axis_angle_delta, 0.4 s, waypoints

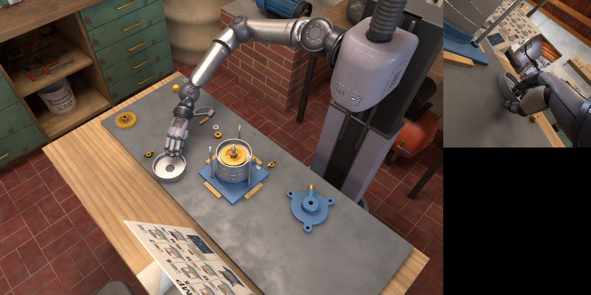R 554 -294 895, 39 23 -89, 77 44 46, 21, tips 13 23 105, 17 56 105, 4 57 105, -11 57 102. Base. Camera 883 305 1755, -41 -47 -78, -73 68 -3

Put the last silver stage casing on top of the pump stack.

position: 0.0 0.0 -0.1; rotation: -0.33 0.93 0.16 0.2; gripper: 1.7; thumb: -0.1 0.4 0.0; index: 0.0 -0.4 0.0; middle: 0.0 -0.4 0.0; ring: 0.0 -0.5 0.0
base: 0.0 0.0 0.0
